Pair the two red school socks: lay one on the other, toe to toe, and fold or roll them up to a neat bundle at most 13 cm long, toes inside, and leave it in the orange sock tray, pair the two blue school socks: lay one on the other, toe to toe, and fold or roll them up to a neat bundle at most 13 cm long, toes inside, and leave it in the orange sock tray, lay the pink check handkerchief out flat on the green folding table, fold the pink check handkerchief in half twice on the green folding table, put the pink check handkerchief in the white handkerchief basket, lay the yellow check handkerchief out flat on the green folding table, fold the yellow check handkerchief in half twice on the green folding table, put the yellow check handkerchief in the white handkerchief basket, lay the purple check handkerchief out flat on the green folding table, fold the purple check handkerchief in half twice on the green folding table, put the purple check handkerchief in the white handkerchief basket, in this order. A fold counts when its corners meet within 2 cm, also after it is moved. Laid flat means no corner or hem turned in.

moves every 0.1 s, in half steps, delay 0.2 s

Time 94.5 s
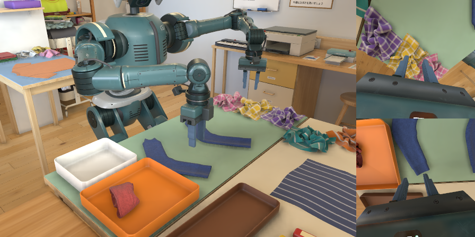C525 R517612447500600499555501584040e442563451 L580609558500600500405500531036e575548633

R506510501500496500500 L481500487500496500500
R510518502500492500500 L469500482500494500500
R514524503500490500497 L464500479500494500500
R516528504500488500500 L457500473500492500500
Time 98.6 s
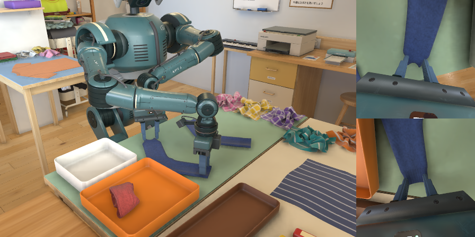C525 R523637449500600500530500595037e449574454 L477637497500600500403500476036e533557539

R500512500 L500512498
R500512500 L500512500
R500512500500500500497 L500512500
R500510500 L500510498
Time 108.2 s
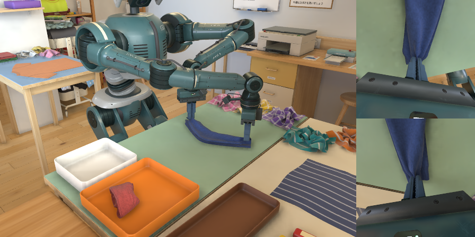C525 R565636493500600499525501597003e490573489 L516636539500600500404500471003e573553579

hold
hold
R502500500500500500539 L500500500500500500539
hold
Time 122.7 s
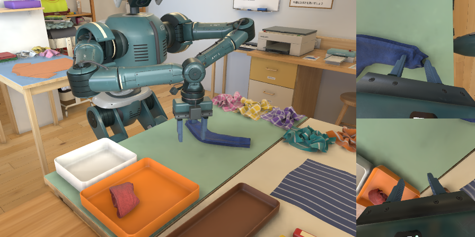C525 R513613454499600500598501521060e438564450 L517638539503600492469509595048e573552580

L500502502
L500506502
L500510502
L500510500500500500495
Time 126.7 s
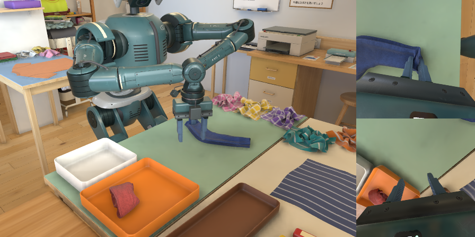C525 R513613454499600500598501521060e438564450 L518640536504599489469512594014e572553579

L501502494
L501504494
hold
L500502498500500500497
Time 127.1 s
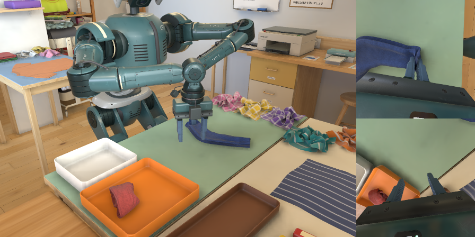C525 R513613454499600500598501521060e438564450 L519640535504599487470514594007e572553578

hold
hold
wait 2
L500498500502500500500
L500494500504500501500
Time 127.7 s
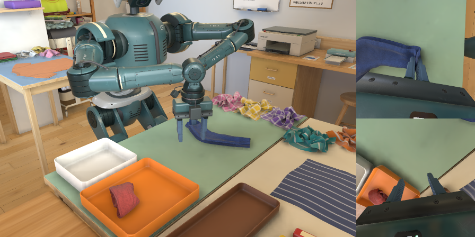C525 R513613454499600500598501521060e438564450 L519640534504599487470514594006e572553578

L500490498505500503500
L500484498509498504500
L503480497512498503500
L503480497512498503500
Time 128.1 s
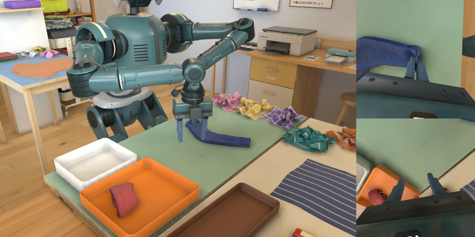C525 R513613454499600500598501521060e438564450 L519639534503599490469510595006e572552578

L501480496514498503500
L501478494513498505500
L504478491515498506500
L505480489515498506500
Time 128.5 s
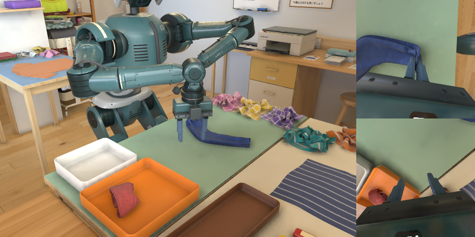C525 R513613454499600500598501521060e438564450 L519634533500600500468500595006e571549577

L503482486515498506500e491490485
L506480483515498506500
L509482480515498506500
L510484478515498506500
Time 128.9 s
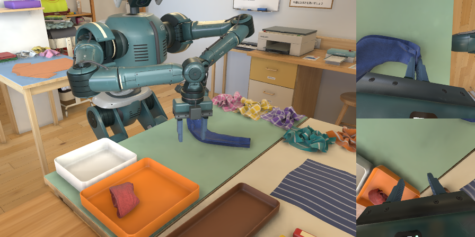C525 R513613454499600500598501521060e438564450 L520630531495599511467488593006e570547576

L510486478515498506500
L510490476515498506500
L510496478514498503500
L508500477514498503500
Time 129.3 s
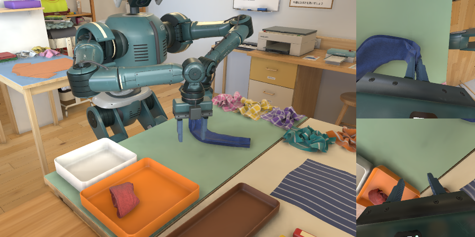C525 R513613454499600500598501521060e438564450 L522626526490597522466476591006e568547572

L510502478516496504500
L510504478515496506500
L508506477513496505500
L510508478514496503500
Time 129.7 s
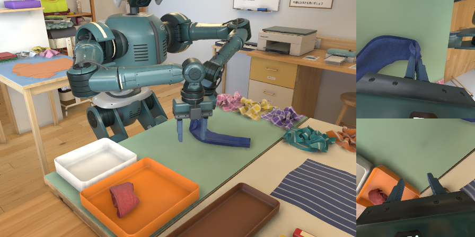C525 R513613454499600500598501521060e438564450 L524626521487594533465465587006e565550566

L510510478516498504500
L510510478516498504500
L507514479514498503500
L507516481512498503500
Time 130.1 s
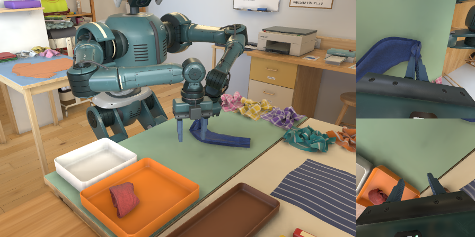C525 R513613454499600500598501521060e438564450 L526627517483590541465455582006e561555560

L508520485510498502500
L507520487508498502500
L503518488506498501500
L502514490504498501500
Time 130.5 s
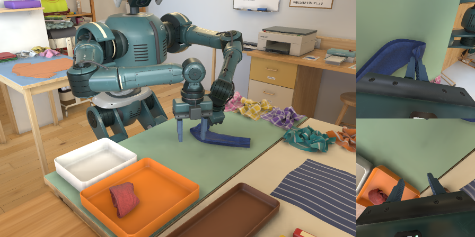C525 R513613454499600500598501521060e438564450 L528631512479584549465446577006e556560555

L501508496502500500500
hold
hold
L500504500e497498495
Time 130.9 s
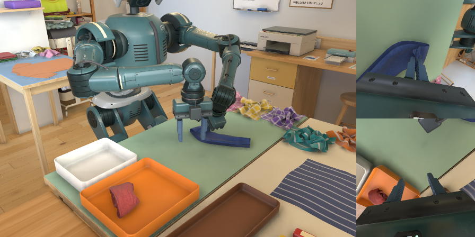C525 R513613454499600500598501521060e438564450 L529634511478583551465444575006e553564552

L502508500e497500495
L502508500e497502495
L502508500
L501510502
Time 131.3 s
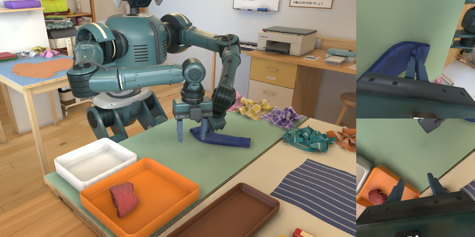C525 R513613454499600500598501521060e438565450 L529635511478583551465444575006e553564552

L501508502500500500520
hold
hold
hold
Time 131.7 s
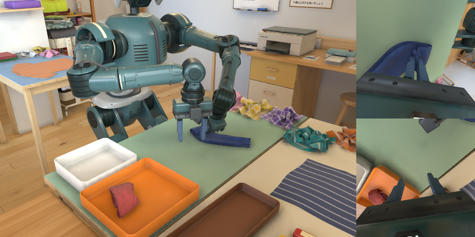C525 R513613454499600500598501521060e438565450 L529636511478583551465444575012e553564552

hold
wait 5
L502490492499498498500
L506478485495496495500
L509466482493496494500
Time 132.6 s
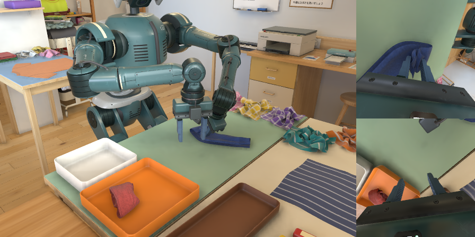C525 R513613454499600500598501521060e438565450 L529636511478583551465444575025e553564552

L511460482491494494503
L510460486490490491500
L512462495490486489500
L516468508491482487500e527458532
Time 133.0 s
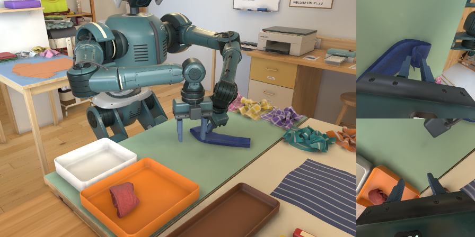C525 R513613454499600500598501521060e438565450 L531630508480586547460449576028e554560552

L521470524489480487500e536452544
L531470539489478487500
L541474550489476487503
L547478557489476487500
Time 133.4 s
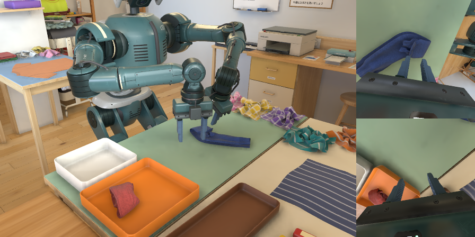C525 R513613454499600500598501521060e438564450 L533623508483591538448459575029e559551559

R502498500 L551480560491476487500
R509500506500502500500 L554480563491476487500e535464589
R516500517500506500500 L552484563489478487500
R525502525500508500500 L548486562489476487500
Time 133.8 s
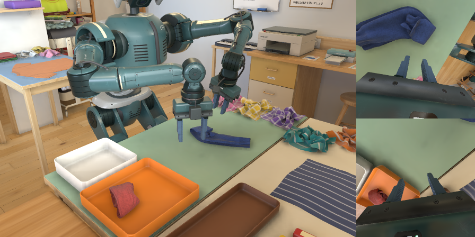C525 R513613454499600500598501521060e438564450 L544617521487596526430473565032e570543576

R532502529500508500500 L544488556490476489500
R539502535500510500500 L541488552492474490500
R544502538500512500500 L537490549494474492500e507488572
R547504541498512500500 L534490546493474494500
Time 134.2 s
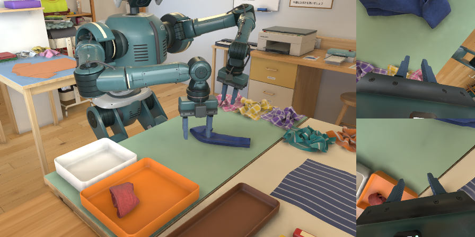C525 R518613458499600500599501516060e444565451 L554614534492598516417485554032e575538595

R549506541498512500500 L534490546493472494500
R549506541500514500500 L533492548493472494500
R547506541500514500500 L529492547495472495503
R546508538500512500500 L529494542495474495500
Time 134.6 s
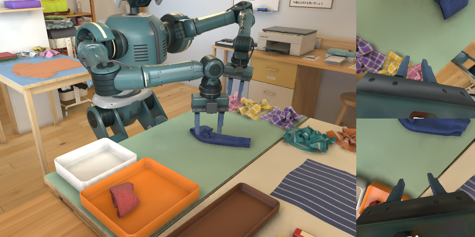C525 R528614467499600499600501506060e454565455 L562612545495600509407492536032e576537611

R546510537500512498497 L526496537495478495500
R546510537500514498497 L522496535495480497500e491506551
R546510538500514500500 L517498529495482497500e491504545
R546512537500512500500 L513500522497486497500
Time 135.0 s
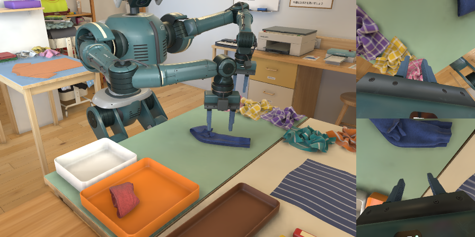C525 R538616476499600500600501496057e465566461 L568610554498600503402497517032e575539625

R545516534500510502500 L510500517499490498500
R545520534501510504500 L508500510499494498500
R545526534501510504500
R542530529501510504500
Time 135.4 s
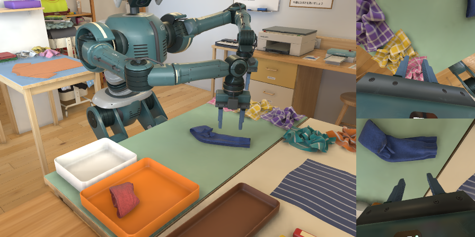C525 R548618484498600500599502487057e475567469 L571610560500600500400500506035e573540633

R539534526501510504500
R535532523499508504500
R532528520499506504500
R525522515500504502500
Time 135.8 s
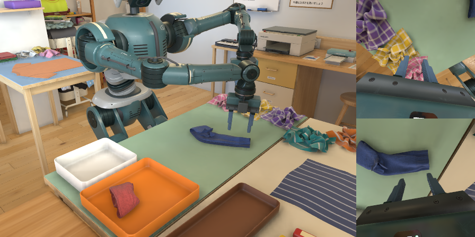C525 R557625490494600502598506479057e486569481 L572610560500600500400500505035e573541634

R518518511500504500500
R509510504500502500500
hold
hold
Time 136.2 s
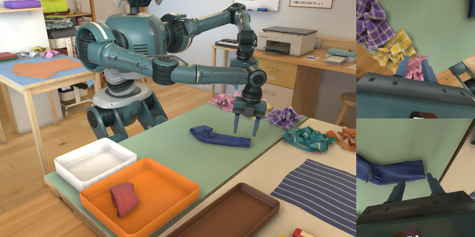C525 R563630494492600502597508475057e492570492 L572610560500600500400500505035e573541634

R502504500
R502510500
R502518500
R502520500
